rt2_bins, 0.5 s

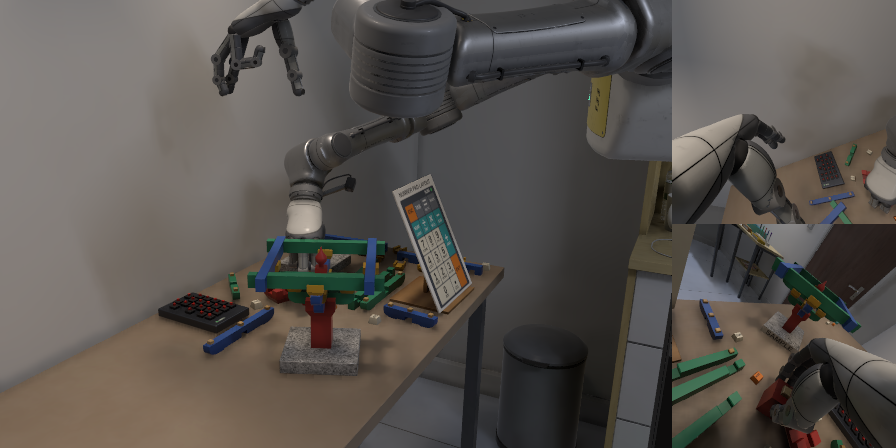R 612 74 831, 0 0 -100, -19 98 0, 27, tips 15 29 134, 26 72 135, 7 72 135, -11 45 61. L 644 209 1201, 0 0 -100, -100 0 0, 104, tips 9 10 133, 26 -112 135, 6 -113 135, -10 -43 72. Base. Camera 266 1170 1288, 25 -92 -29, -97 -26 0

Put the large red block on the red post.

0 141 82 165 127 128 98 225 128 128 128 128 128 128 128 128 128 128 128 128 134 102 80 128 134 103 72 130 114 128 128 138 128 128 141 128 128 128 128 128 128 128
